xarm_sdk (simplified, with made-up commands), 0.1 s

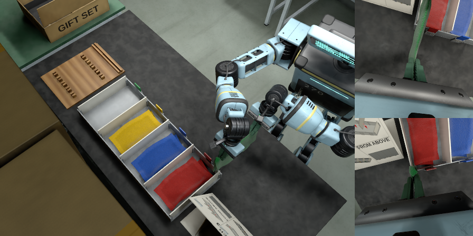R 643 -204 208, 20 -5 -98, -21 -98 1, 6. L 473 -165 208, 40 -8 -91, -20 -98 0, 4. Base. Camera 1190 -19 1479, -40 -30 -87, -60 80 0
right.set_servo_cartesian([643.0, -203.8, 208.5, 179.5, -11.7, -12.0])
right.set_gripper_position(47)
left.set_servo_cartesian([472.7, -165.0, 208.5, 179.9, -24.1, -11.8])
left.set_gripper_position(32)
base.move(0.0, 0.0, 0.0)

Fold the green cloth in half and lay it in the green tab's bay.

right.set_servo_cartesian([643.4, -204.2, 208.2, 179.5, -11.7, -12.0])
right.set_gripper_position(54)
left.set_servo_cartesian([473.2, -165.1, 208.2, 179.9, -24.0, -11.8])
left.set_gripper_position(18)
base.move(1.7, -16.2, -0.1)
